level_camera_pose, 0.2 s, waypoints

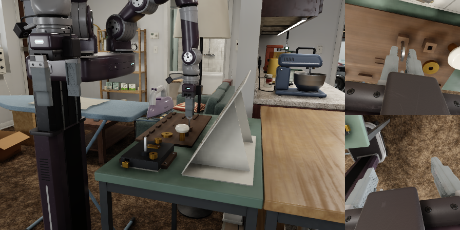R -233 104 565, 1 100 1, -20 1 -98, 94. L 74 266 1077, -1 100 0, -30 0 -96, 18. Base. Camera 352, 0 25 97, 100 -1 0
R442526391501600501480501402094 L518567519499600500470500404018 B500500500

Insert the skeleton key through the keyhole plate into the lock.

L518569519500600500470500404018
